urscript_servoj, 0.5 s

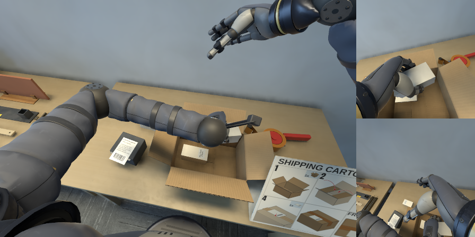R joints 76 32 -47 114 -111 78 -90, 511 9 536, -8 75 -66, 100 3 -9, 96, tips 15 -12 123, 21 106 124, 4 106 125, -13 107 122, -28 104 102. L joints 69 15 -93 113 25 -85 121, 467 -87 235, 9 -39 -91, -98 -22 0, 50, tips 16 -16 124, 21 -82 125, 4 -80 125, -12 -80 122, -28 -87 110. Torso joints 790. Base. Head 12 53. Camera 123 15 734, 59 12 -80, 20 -98 0
servoj([1.3295, 0.5501, -0.8165, 1.9854, -1.9416, 1.3634, -1.5687]) # right
rq_move(0) # right
set_thumb([0.015, -0.012, 0.123]) # right
set_index([0.021, 0.106, 0.124]) # right
set_middle([0.004, 0.106, 0.125]) # right
set_ring([-0.013, 0.107, 0.122]) # right
set_little([-0.028, 0.104, 0.102]) # right
servoj([1.2118, 0.2569, -1.6305, 1.9707, 0.4432, -1.4896, 2.1195]) # left
rq_move(123) # left
set_thumb([0.016, -0.016, 0.124]) # left
set_index([0.021, -0.082, 0.125]) # left
set_middle([0.004, -0.080, 0.125]) # left
set_ring([-0.012, -0.080, 0.122]) # left
set_little([-0.028, -0.087, 0.110]) # left
set_torso([0.790])
set_base([0.000, 0.000, 0.0000])
set_head([0.2033, 0.9192])

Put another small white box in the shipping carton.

servoj([1.3310, 0.5491, -0.8166, 1.9859, -1.9415, 1.3647, -1.5671]) # right
servoj([1.1661, 0.2148, -1.6913, 1.8540, 0.3951, -1.2599, 1.9907]) # left
rq_move(163) # left
set_thumb([0.018, -0.055, 0.112]) # left
set_index([0.021, -0.058, 0.121]) # left
set_middle([0.004, -0.068, 0.122]) # left
set_ring([-0.013, -0.075, 0.121]) # left
set_base([0.000, 0.000, -0.0001])
